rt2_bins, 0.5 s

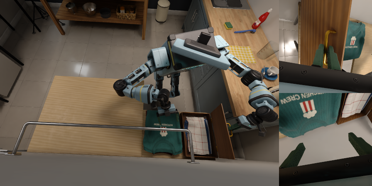R 485 -299 241, 66 10 -74, 13 96 24, 110. L 648 67 284, 12 -52 -85, -40 -81 43, 11. Base. Camera 609 -578 1131, -39 14 -91, 27 96 4

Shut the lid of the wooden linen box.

0 128 128 128 128 128 128 0 118 96 121 144 120 133 237 128 128 128
